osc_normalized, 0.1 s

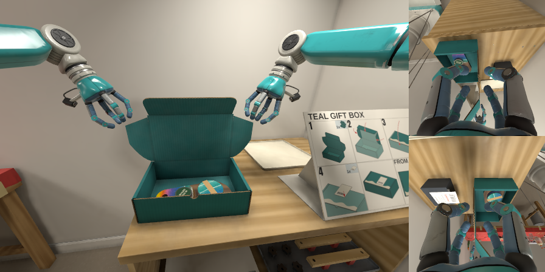R 595 -222 241, 1 41 -91, -70 65 28, 41, tips 0 -27 123, 27 0 123, 0 27 123, -27 0 123. L 600 209 241, 2 -48 -88, 75 59 -30, 41, tips 0 27 123, 28 0 123, 0 -28 123, -28 0 123. Base. Camera 168 -9 341, 93 -9 -35, -10 -100 0

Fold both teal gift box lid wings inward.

[0.008, 0.026, -0.073, 0.000, -0.003, -0.004, 0.49, 0.000, 0.014, 0.000, -0.017, 0.000, 0.000, 0.000, -0.014, 0.000, 0.011, 0.000, 0.000, 0.006, -0.036, -0.068, -0.001, 0.012, 0.005, 0.46, 0.000, -0.014, 0.000, -0.018, 0.000, 0.000, 0.000, 0.009, 0.000, 0.014, 0.000, 0.000, 0.000, 0.000, 0.000]
